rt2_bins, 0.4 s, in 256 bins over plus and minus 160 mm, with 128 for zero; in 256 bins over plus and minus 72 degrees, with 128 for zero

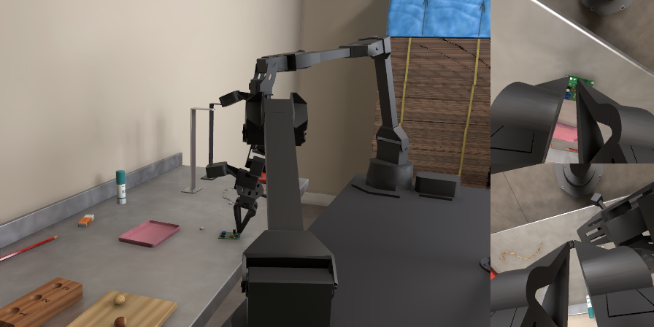R 330 -124 199, 0 1 -100, -10 99 1, 7. L 346 -31 25, 23 8 -97, -32 95 1, 9. Camera -74 901 417, 39 -89 -23, -91 -41 3

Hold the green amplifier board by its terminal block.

0 128 128 128 128 128 128 244 122 113 125 128 128 107 231
